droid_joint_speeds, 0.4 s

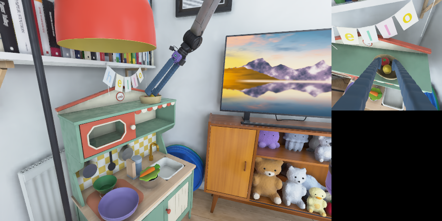R joints 83 51 89 79 23 88, 303 -977 1080, 44 -48 -76, -85 -50 -17, 47. Torso joints 350. Camera 698 12 1209, -44 -87 -24, -89 45 -1

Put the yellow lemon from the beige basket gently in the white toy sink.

[0.04, 0.08, 0.14, 0.88, 0.14, -0.97, 0.75, 0.000]
